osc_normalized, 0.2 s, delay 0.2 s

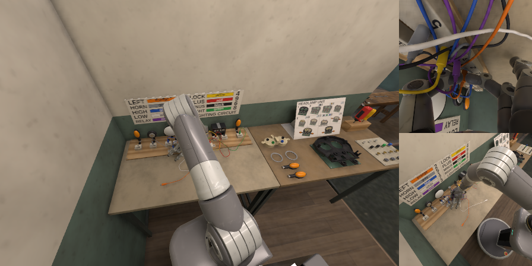R 706 -24 53, 45 43 -78, -73 69 -4, 3, tips 0 -17 160, 30 94 176, 0 10 159, -30 95 177. Base. Camera 13 123 889, 64 -29 -71, -41 -91 0

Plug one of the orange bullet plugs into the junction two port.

[0.000, 0.000, 0.000, 0.000, 0.000, 0.000, 1.00, 0.000, 0.000, 0.000, 0.000, 0.000, 0.000, 0.000, 0.000, 0.000, 0.000, 0.000, 0.000, 0.000, 0.000, 0.000]
